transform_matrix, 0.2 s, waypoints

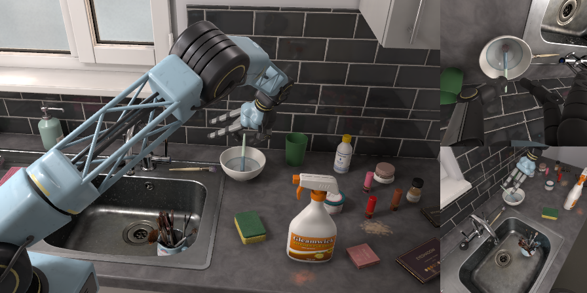R 877 -305 1187, 29 32 -90, -23 94 26, 24, tips 0 -25 176, 30 123 159, 0 22 178, -30 123 159. Camera -289 -470 1930, 81 18 -55, 21 -98 -1
matrix: -0.929 -0.228 0.293 0.877 -0.128 0.938 0.323 -0.305 -0.348 0.262 -0.900 1.187; gripper: 0.024; thumb: 0.000 -0.025 0.176; index: 0.030 0.123 0.159; middle: 0.000 0.022 0.178; ring: -0.030 0.123 0.159

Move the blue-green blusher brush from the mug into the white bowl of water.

done
